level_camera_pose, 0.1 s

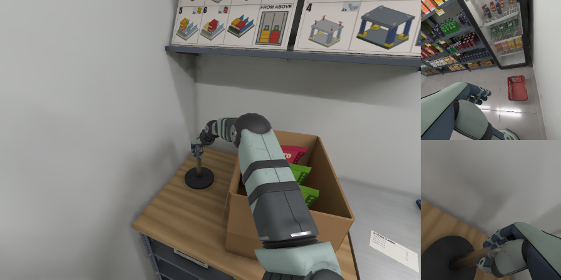R -56 518 662, 1 100 -1, -67 2 74, 19, tips 13 25 105, 18 55 106, 4 58 105, -11 51 103. L -432 115 -337, -30 93 21, -29 -30 91, 81, tips 13 10 103, 18 -89 104, 3 -89 105, -11 -90 102. Base. Head -47 33. Camera 1575, 0 54 84, 100 0 0
R486630416501600499433502574019t500500500i500500500m500500500r500500500 L392529166470593521471470591081t500500500i500500500m500500500r500500500 B500500500 E500500

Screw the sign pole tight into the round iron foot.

R486630416501600499433502574001t504533484i499480491m500490496
